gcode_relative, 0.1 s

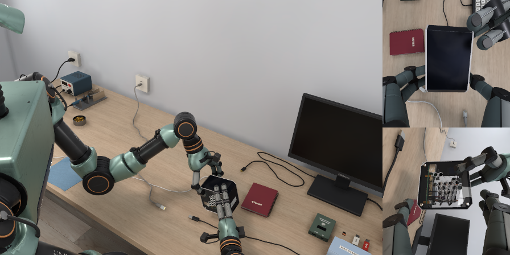R 609 93 124, 17 98 -3, -26 8 96, 126, tips 0 -73 145, 12 72 147, -12 72 147. L 581 168 141, 36 -23 -90, -70 -70 -10, 59, tips 0 40 141, 12 -37 137, -12 -37 140. Camera 318 -655 915, 19 82 -54, 98 -19 5

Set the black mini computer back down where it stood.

T1 G91 G1 X-2.2 Y-14.3 Z2.7
T2 G91 G1 X-0.8 Y11.9 Z0.0 A0.0 B0.0 C0.5 S44.8
